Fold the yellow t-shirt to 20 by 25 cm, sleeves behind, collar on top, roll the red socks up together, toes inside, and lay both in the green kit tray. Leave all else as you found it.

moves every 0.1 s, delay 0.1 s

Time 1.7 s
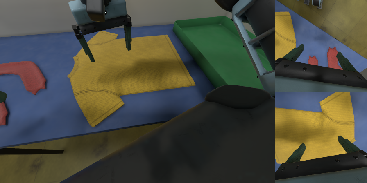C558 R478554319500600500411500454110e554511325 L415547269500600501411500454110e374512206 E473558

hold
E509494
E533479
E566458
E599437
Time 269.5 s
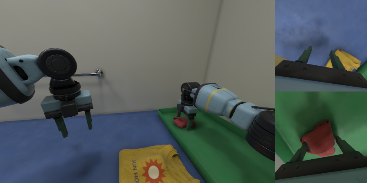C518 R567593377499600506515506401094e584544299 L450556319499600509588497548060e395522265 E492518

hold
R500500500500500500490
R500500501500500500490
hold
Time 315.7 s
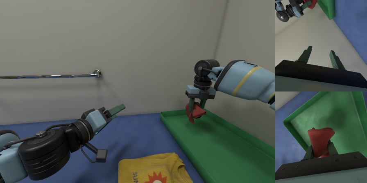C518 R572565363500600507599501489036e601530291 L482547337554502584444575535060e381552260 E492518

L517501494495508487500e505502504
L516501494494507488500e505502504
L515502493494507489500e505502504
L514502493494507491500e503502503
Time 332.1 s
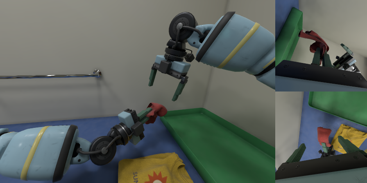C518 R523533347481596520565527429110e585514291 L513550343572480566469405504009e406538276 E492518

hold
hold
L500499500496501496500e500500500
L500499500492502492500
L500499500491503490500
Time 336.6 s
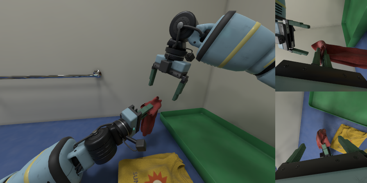C518 R523533347481596520565527429110e585514291 L513546343572479567493593537008e407579273 E492518

hold
hold
hold
hold
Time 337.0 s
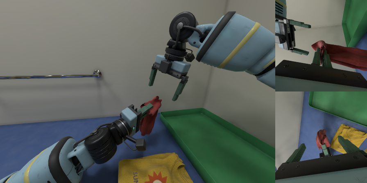C518 R523533347481596520565527429110e585515291 L512545343572479567493593537008e407579273 E492518

hold
hold
hold
hold
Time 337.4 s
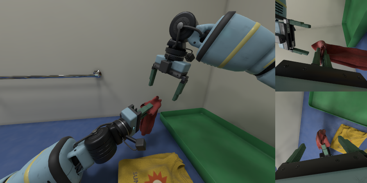C518 R523533347481596520565527429110e585514291 L512545343571479567493593537008e407579273 E492518

hold
hold
Le496491502
Le494483503
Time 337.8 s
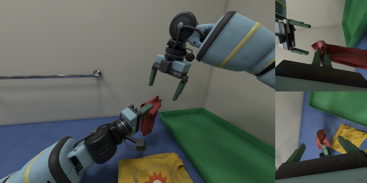C518 R523533347481596520565527429110e585514291 L512545343571479567493593537008e407579273 E492518

L499498500500500500500e493478503
Le493479503
Le494479503
Le496481502
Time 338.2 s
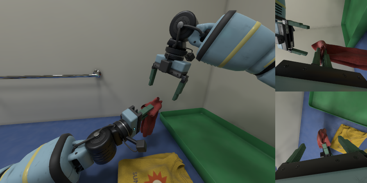C518 R523532346481596520565527429110e585514291 L513546343572479566493593536008e404571274 E492518

hold
hold
hold
hold
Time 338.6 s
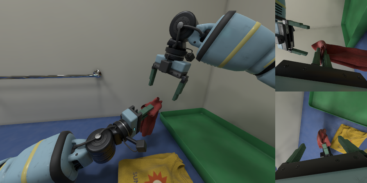C518 R523532347481596520565527429110e585514291 L513546343572479566493593536008e403566275 E492518

hold
hold
hold
hold
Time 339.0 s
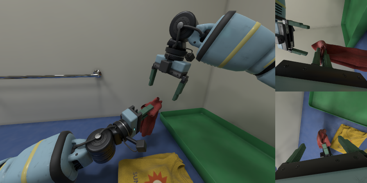C518 R523533347481596520565527429110e585514291 L513546343572479566493593536008e403566275 E492518

hold
hold
hold
L500500501503499504500
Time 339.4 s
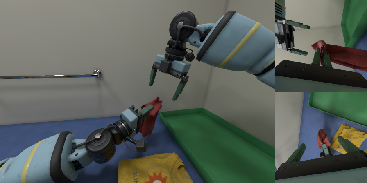C518 R523533347481596520565527429110e585514291 L513546343572479566493593536008e403566275 E492518

L500500501507498508500e499495501
L499500500509497510500e499497500
L499500500509497511500e499497500
L500499500509497511500
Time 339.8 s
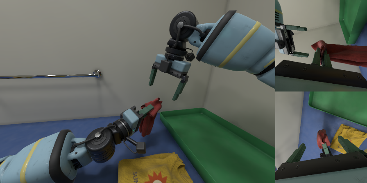C518 R523532347481596520565527429110e585514291 L513546343572481567481587545008e403565275 E492518

L500499500510498511500e500495501
L500499500510498511500e499497500
L500500500510497512500
L500500500511497512500
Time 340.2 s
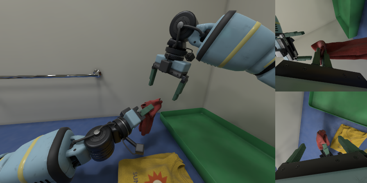C518 R523532346482596520565527429110e585514291 L513546343572483567466576556008e403562275 E492518

L500500500511498512500
L500500500510498512500
L500499500510498513500
L500500500511498513500
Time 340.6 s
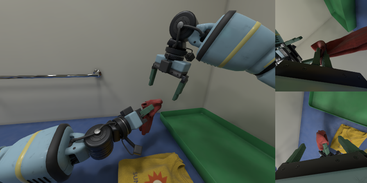C518 R523532346482596520565527429110e585514291 L513546343573486567451558565008e402557275 E492518

L500500500511497513500
L500500500511497513500
L500499500511498513500
L500500500511499513500
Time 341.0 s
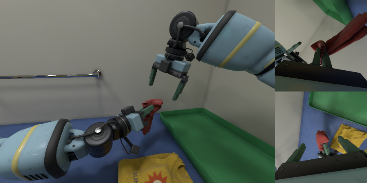C518 R523532347481596520565527429110e585514291 L513546343573489568439537571008e402549275 E492518

L500500500512499513500
L500499500512498513500
L500499500511498513500
L501500500511499513500e502480498
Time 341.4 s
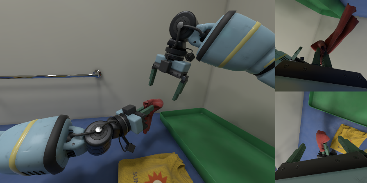C518 R523532346482596520565527429110e585514291 L513545343573491568433512573008e402543275 E492518

L500500500512499513500
L500499500512499513500
L500500500512499513500
L500500500512499513500
